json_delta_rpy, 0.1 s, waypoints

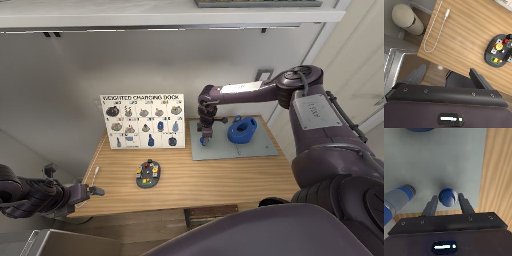R 533 -283 63, 0 0 -100, -94 33 0, 52. L 412 269 135, 24 0 -97, 0 -100 0, 110. Base. Camera 129 -31 680, 61 -27 -75, -40 -92 0

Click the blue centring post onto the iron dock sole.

{"right": {"position": {"x": 0.0, "y": 0.0, "z": 0.3}, "rotation": {"roll": -0.4, "pitch": 0.1, "yaw": 0.0}, "grip": 0.11}, "left": {"position": {"x": 0.0, "y": -0.2, "z": 0.3}}, "base": {"forward": 0.6, "left": -0.4, "turn_left": 0.0}}
